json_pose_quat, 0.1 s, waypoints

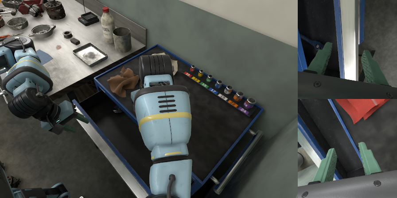R 530 -145 281, 2 10 -99, 96 -27 -1, 41. L 338 47 178, 40 -13 -91, -86 27 -42, 54. Base. Camera 298 -381 761, 44 45 -78, 73 -69 1
{"right": {"position": [0.530, -0.145, 0.281], "rotation": [0.033, -0.795, -0.605, -0.039], "gripper": 0.041}, "left": {"position": [0.338, 0.047, 0.178], "rotation": [0.127, -0.577, 0.788, -0.174], "gripper": 0.054}, "base": [0.000, 0.000, 0.000]}

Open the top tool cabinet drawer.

{"right": {"rotation": [0.030, -0.793, -0.608, -0.037]}, "left": {"position": [0.354, 0.047, 0.178], "rotation": [0.091, -0.617, 0.772, -0.120], "gripper": 0.032}, "base": [-0.001, 0.000, 0.001]}
